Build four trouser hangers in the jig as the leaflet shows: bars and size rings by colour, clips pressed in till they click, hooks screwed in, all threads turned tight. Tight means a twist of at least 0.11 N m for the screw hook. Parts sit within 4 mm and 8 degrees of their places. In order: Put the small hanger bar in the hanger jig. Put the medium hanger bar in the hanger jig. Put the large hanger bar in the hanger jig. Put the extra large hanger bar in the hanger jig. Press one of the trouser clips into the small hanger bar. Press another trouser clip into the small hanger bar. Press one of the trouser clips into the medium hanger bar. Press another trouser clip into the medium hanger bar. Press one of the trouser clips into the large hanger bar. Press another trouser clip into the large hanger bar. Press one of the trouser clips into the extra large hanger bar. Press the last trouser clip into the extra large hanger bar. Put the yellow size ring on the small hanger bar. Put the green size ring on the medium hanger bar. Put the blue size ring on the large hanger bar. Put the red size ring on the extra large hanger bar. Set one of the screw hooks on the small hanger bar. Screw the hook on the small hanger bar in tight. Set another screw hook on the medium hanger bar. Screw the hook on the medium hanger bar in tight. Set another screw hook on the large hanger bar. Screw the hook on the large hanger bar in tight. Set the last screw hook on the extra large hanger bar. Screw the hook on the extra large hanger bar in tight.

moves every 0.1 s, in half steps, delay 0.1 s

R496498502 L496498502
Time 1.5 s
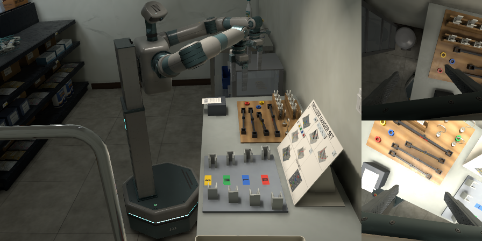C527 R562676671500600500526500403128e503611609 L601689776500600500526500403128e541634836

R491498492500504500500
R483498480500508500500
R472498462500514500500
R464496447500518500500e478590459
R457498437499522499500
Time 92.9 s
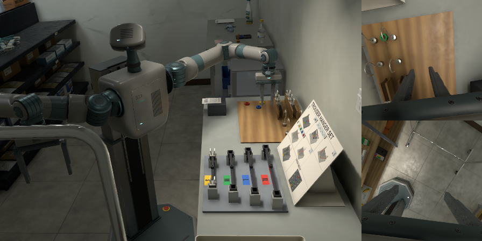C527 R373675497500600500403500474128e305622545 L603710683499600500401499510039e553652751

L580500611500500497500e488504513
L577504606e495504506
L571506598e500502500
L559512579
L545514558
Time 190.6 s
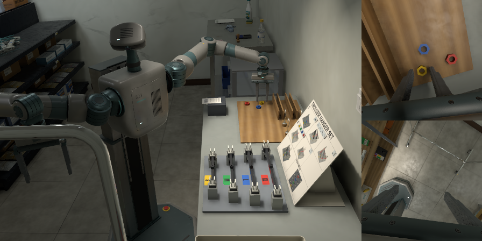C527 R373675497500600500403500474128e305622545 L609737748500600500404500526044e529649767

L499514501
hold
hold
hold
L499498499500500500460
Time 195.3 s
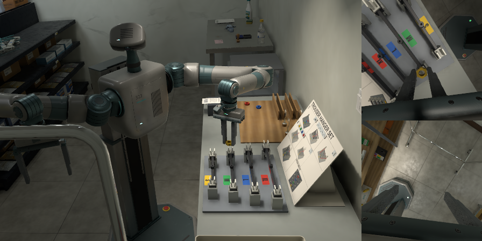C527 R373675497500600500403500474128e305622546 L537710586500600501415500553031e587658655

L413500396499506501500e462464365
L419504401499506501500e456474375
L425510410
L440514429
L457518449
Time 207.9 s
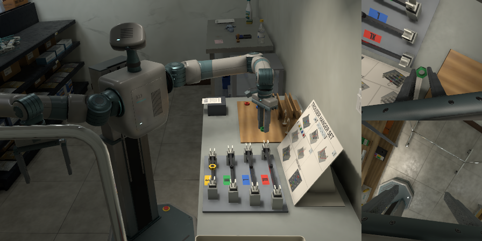C527 R373675497500600500403500474128e305622546 L580710611501600500453500588031e585655697

L410498396499472501500
L410500396499470501500e511496373
L413500396499470501500
L413498396500472500500
L412498398500472500500
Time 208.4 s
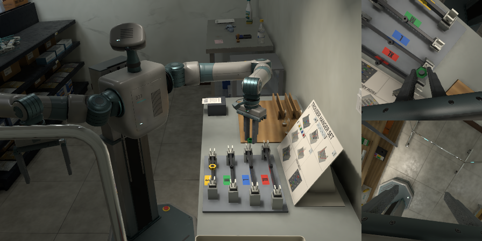C527 R373675497500600500403500474128e305622546 L561711588500600500434500576031e589655670

L412498398500472500500
L413500399497472500500
L418504403497474500500
L424510411497478500500
L438516432
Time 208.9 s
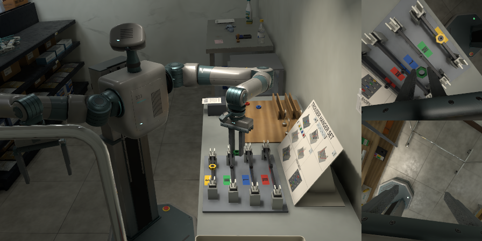C527 R373675497500600500403500474128e305622546 L543711566500600501420500561031e585655641

L455518452
L474518472
L488514487
L496508496
hold
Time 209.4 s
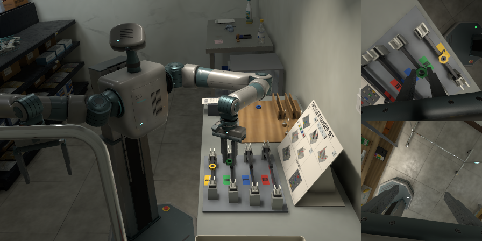C527 R373675497500600500403500474128e305622546 L535715557500600500418500557031e580658628

hold
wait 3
L502500504
hold
hold
hold
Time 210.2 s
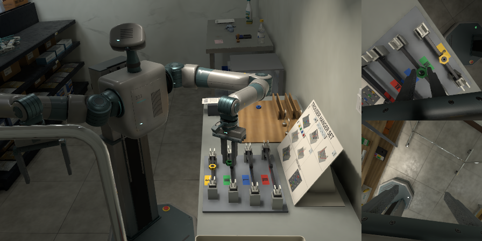C527 R373675497500600500403500474128e305622546 L535715557500600500418500557031e580658628

L505502512
L510506519e507500517
L514510526e510502525
L516512525e510502525
L511514521e505506515
L506514514
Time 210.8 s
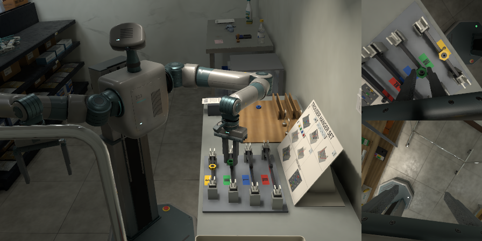C527 R373675497500600500403500474128e305622546 L537717560500600500418500557031e581658632

L502514507
L502514504
L500512503
L500510503500498500500
hold
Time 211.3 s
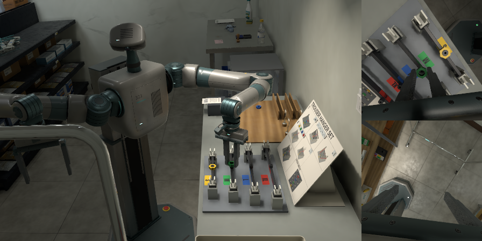C527 R373675497500600500403500474128e305622546 L538720561500600500418500557031e582660633

hold
hold
L500506503
L500514503
L500514503
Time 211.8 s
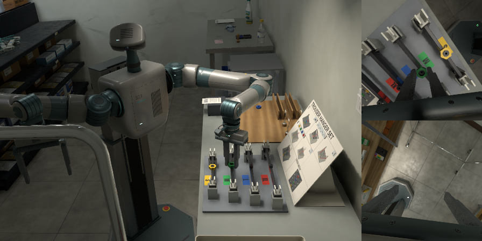C527 R373675497500600500403500474128e305622546 L538722561500600500418500557031e582661633

L500508503500500500513
hold
hold
hold
L500496503
L500482503
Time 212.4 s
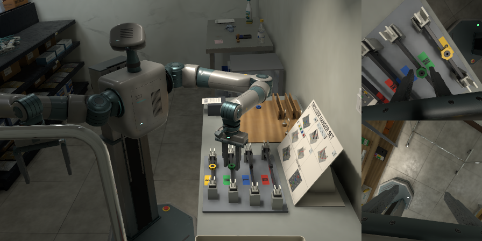C527 R373675497500600500403500474128e305622546 L538724561500600500418500557044e582662633

L502464507
L512444532
L527434564
L541444595500496500500
L551464617500492500500
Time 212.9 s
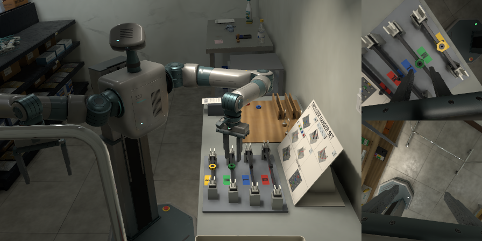C527 R373675497500600500403500474128e305622546 L541714567500600500418500557044e583658638

L556482627500488500500
L558492631501484501500
L558496631501482501500
L556498630501482501500e501496650
L556500630500482500500e491494655
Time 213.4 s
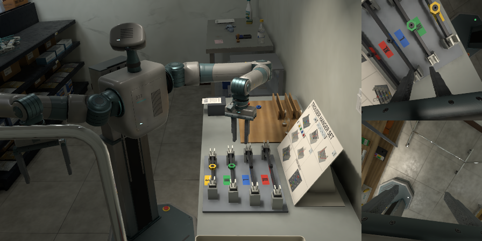C527 R373675497500600500403500474128e305622546 L553711594500600499412500548044e589656667

L556500630500482500500
L558500631501482499500
L555498631503482500500
L555498631503480500500
L552498631501480501500
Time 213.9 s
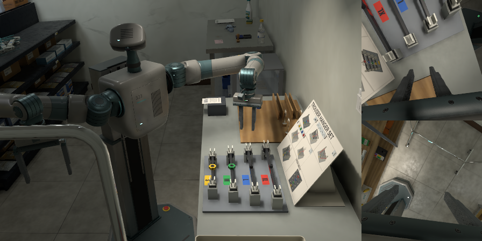C527 R373675497500600500403500474128e305622546 L566711622500600500406500535044e584655701

L548500633500482500500
L546500635500482500500
L544498635501482499500
L544498635501482499500
L541498635501482499500
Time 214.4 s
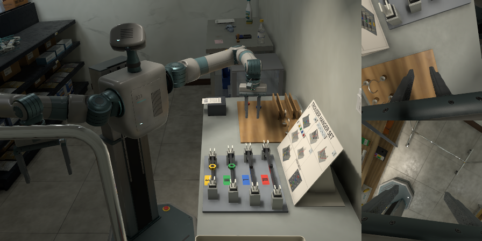C527 R373675497500600500403500474128e305622546 L576711651500600499402500522044e569654732

L539498636501482499500
L538498635501480499500
L538498635501480499500
L538498635500482500500e413492568
L539498636501482501500e419496559
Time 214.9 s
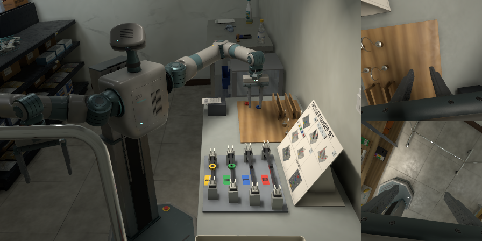C527 R373675497500600500403500474128e305622545 L585711680500600499400500508044e549651754

L538500635500482500500e425500548
L538500635501482499500
L538502635501482499500
L538504635501482499500
L539518631501480499500
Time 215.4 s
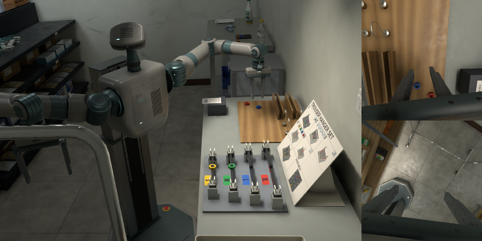C527 R373675497500600500403500474128e305622545 L594711710499600499400499494044e532650765

L536536623501482499500e463502518
L529562600503484500500
L523578574501488499500
L514576544
L506562524
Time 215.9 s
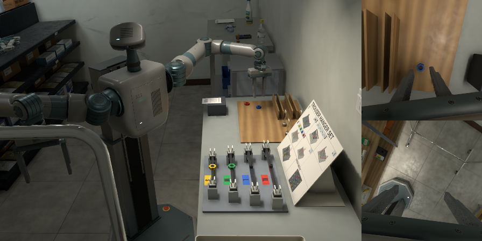C527 R373675497500600500403500474128e305622545 L601723732499600499402499482044e525650769

L502542507
L499524501501500499500
L500510500
hold
L500500500
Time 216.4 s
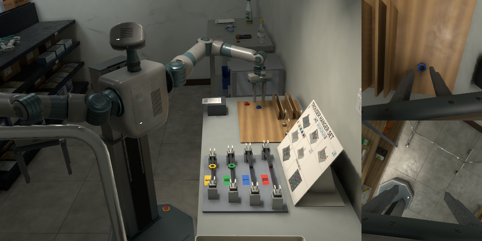C527 R373675497500600500403500474128e305622545 L601730734500600500402500482044e525650769

hold
hold
hold
L499498499
L498498496
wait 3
L499510499
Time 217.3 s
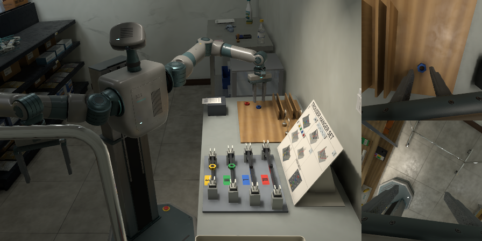C527 R373675497500600500403500474128e305622545 L601730734500600500402500482044e525650769

L499520499
L499534501e504508498
L499542501e508510497
L499540501e508510497
L499532499
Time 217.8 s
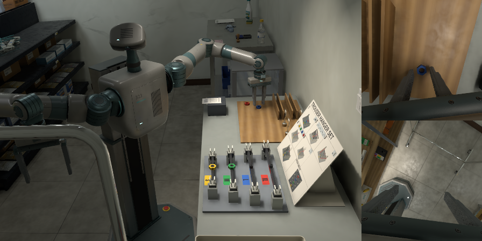C527 R373675497500600500403500474128e305622545 L601736734500600500402500482044e526651768

L499522499
L499514499
L500506500
hold
hold
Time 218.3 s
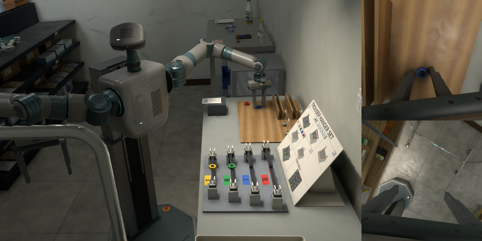C527 R373675497500600500403500474128e305622545 L601741734500600500402500482044e527652768

L499500499500500500460
L499500499500500500460
L499498499500500500460
L499498499500500500490
L500498500500500500490
L500498500500500500490
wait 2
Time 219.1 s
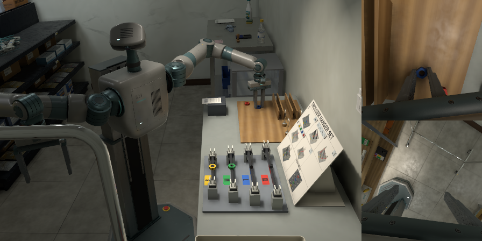C527 R373675497500600500403500474128e305622545 L601741734500600500402500482029e527652768

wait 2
L497482500
L499460499
L498424496
L496394489e492494503
L491380468501498501500e496496502
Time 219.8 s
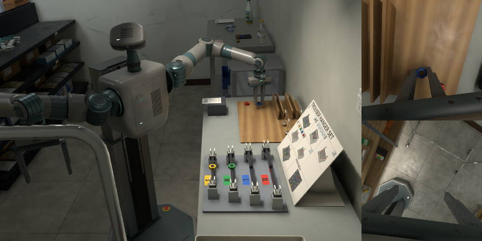C527 R373675497500600500403500474128e305622545 L601732733500600500402500482029e526651768

L484384443
L479406412501496501500
L473434388
L470462371499494501500
L468482365499494501500e559508470
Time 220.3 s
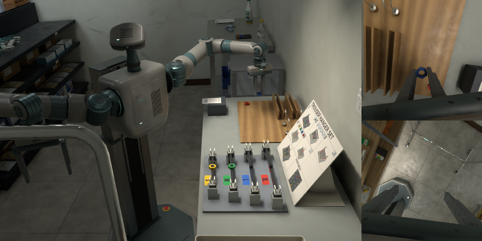C527 R373675497500600500403500474128e305622545 L597712717501600501402501479029e528650767

L468492362499494501500
L468496362499494501500
L468498362499494501500
L468500362499494501500
L468500362499494501500
